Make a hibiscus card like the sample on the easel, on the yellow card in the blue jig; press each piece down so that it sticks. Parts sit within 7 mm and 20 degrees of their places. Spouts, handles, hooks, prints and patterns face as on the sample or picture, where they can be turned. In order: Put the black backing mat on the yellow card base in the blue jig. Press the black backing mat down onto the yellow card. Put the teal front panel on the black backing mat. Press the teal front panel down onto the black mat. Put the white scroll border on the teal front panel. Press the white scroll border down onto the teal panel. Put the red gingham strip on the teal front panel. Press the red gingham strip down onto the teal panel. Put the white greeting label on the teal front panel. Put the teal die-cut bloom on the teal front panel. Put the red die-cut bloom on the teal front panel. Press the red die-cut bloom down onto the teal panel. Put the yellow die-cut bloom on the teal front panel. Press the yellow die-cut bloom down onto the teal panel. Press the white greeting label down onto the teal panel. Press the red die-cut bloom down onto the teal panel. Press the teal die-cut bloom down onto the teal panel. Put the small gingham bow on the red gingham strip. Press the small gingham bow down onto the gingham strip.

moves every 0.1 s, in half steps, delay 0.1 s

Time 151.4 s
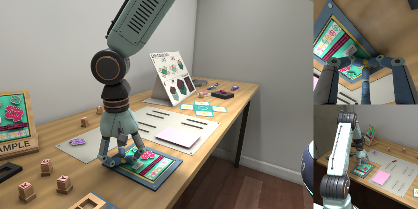C518 R479575362505600506403503524014t500485632i513508632m487508632e533448352

Rt500493501i505502500m495503501
Rt500492501m493503501
Rt500491501m493504501
Rt500494501m494503501
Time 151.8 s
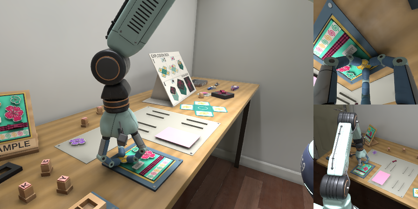C518 R479576362505600506403503524024t500479632i517509632m483510632e533448352

R500500500
hold
Rt500501500i499500499
Rt500503499i498499499m502499499
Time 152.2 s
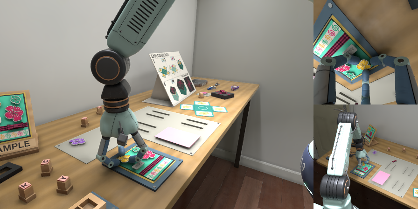C518 R479575362505600506403504524029t500476633i518510632m480511632e533448352

Rt500504499
R499500498
R497498499
R497494499
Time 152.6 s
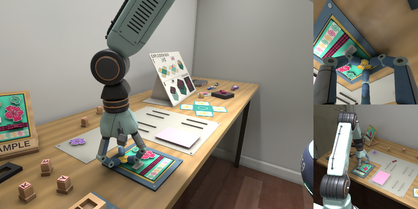C518 R479575361505600506403504524024t500480632i516509632m482510631e533448352

R499490498
R499482498
R499472498m501500500
R500466500
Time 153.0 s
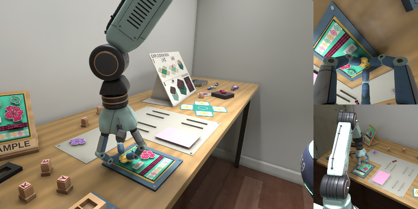C518 R478571361505600506403503524024t500480632i516509632m482510631e535446351

R500468500t500500501i502501501m501500501
R500480500m500500501
hold
hold
